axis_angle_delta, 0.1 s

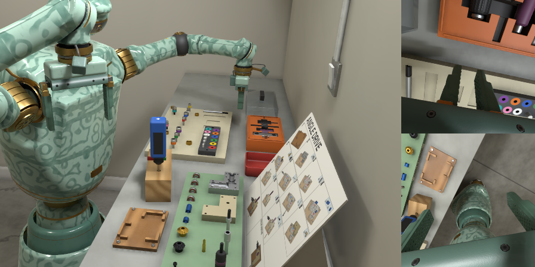R 378 -316 312, 0 0 -100, -53 -84 0, 110. L 476 487 107, 1 -1 -100, 28 -96 1, 21. Base. Camera 904 -939 631, -35 85 -40, 92 40 4

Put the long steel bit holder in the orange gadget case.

right position: 0.0 0.0 0.0; rotation: -0.84 -0.53 0.06 0.1
left position: -4.6 3.1 -0.2; rotation: -0.02 1.00 0.04 0.5
base: 0.0 0.0 0.0
